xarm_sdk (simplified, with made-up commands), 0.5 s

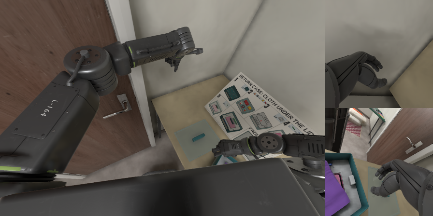R 196 -292 948, -1 0 -100, 25 97 0, 29, tips 13 18 104, 20 60 105, 5 59 105, -8 34 55, -18 32 50. L 610 -132 1132, 1 0 -100, -99 -10 -1, 28, tips 13 -19 104, 20 -59 105, 5 -60 105, -8 -34 55, -18 -33 50. Base. Camera 123 -12 1512, 54 -7 -84, -12 -99 0
right.set_servo_cartesian([195.9, -292.2, 948.5, 180.0, -0.6, 165.7])
right.set_gripper_position(302)
right.move_thumb(12.6, 18.5, 104.4)
right.move_index(20.1, 59.9, 104.8)
right.move_middle(5.0, 59.5, 104.9)
right.move_ring(-8.4, 34.3, 55.1)
right.move_little(-18.0, 32.4, 50.2)
left.set_servo_cartesian([609.5, -131.8, 1131.6, -179.5, 0.0, -84.1])
left.set_gripper_position(296)
left.move_thumb(12.9, -18.8, 104.4)
left.move_index(19.8, -59.3, 105.0)
left.move_middle(5.5, -59.5, 105.4)
left.move_ring(-8.4, -33.9, 55.2)
left.move_little(-17.7, -33.2, 49.9)
base.move(0.0, 0.0, 0.0)

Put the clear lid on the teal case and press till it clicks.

right.set_servo_cartesian([259.6, -272.0, 946.0, 180.3, 0.2, 141.7])
right.set_gripper_position(304)
right.move_thumb(12.7, 18.1, 104.6)
right.move_middle(5.3, 60.4, 105.0)
right.move_ring(-8.4, 34.3, 54.3)
right.move_little(-17.8, 32.4, 50.3)
left.set_servo_cartesian([609.8, -131.9, 1131.4, -179.5, 0.0, -84.1])
left.set_gripper_position(298)
left.move_thumb(12.8, -18.9, 104.4)
left.move_index(19.9, -60.0, 104.7)
left.move_middle(5.4, -59.5, 105.4)
left.move_little(-17.9, -33.2, 49.7)
